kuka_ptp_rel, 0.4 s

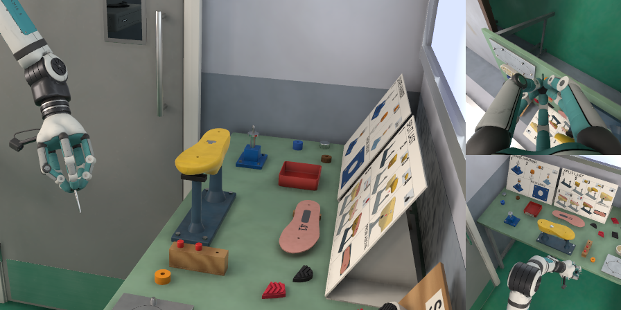R joints -7 35 114 -81 29 26, 646 -51 1015, 44 -44 -79, 62 78 -9, 11, tips 0 -14 145, 12 -4 146, 7 10 145, -8 11 146, -14 -4 146. Torso joints 805. Base. Camera 1212 -1002 1521, -22 90 -37, 97 25 3

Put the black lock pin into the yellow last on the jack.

PTP_REL {A1 -7.98, A2 3.32, A3 3.33, A4 -33.46, A5 7.99, A6 37.18}
GRIP(21.1)
